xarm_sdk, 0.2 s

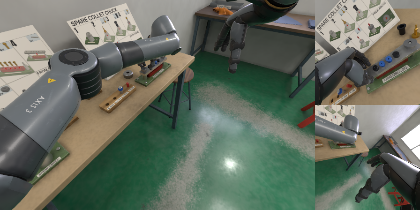R 499 -161 270, 0 0 -100, 100 0 0, 96, tips 17 -13 122, 29 106 123, 6 107 125, -18 107 121. L 752 99 80, 0 0 -100, -51 -86 0, 32, tips 16 -23 123, 26 -71 124, 6 -72 125, -13 -40 67. Base. Camera 131 3 452, 68 5 -73, 7 -100 0
right.set_servo_cartesian([499.4, -160.8, 269.6, -179.9, -0.1, 90.1])
right.set_gripper_position(850)
right.move_thumb(16.8, -12.7, 121.9)
right.move_index(29.1, 106.0, 123.5)
right.move_middle(5.6, 107.0, 124.6)
right.move_ring(-18.0, 106.8, 121.1)
left.set_servo_cartesian([752.2, 99.3, 80.2, 179.7, 0.0, -30.7])
left.set_gripper_position(284)
left.move_thumb(16.4, -22.7, 123.2)
left.move_index(25.7, -70.7, 124.4)
left.move_middle(5.6, -71.9, 124.6)
left.move_ring(-13.1, -40.3, 66.9)
base.move(0.0, 0.0, 0.0)

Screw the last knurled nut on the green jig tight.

right.set_servo_cartesian([498.3, -159.4, 270.4, -179.9, -0.1, 90.1])
left.set_servo_cartesian([745.1, 123.9, 80.6, 179.9, -0.4, -30.9])
left.set_gripper_position(275)
left.move_thumb(16.5, -22.5, 123.1)
left.move_index(25.2, -70.3, 124.3)
left.move_middle(5.6, -70.2, 124.2)
left.move_ring(-13.2, -40.3, 66.5)
base.move(0.0, 0.0, -0.2)
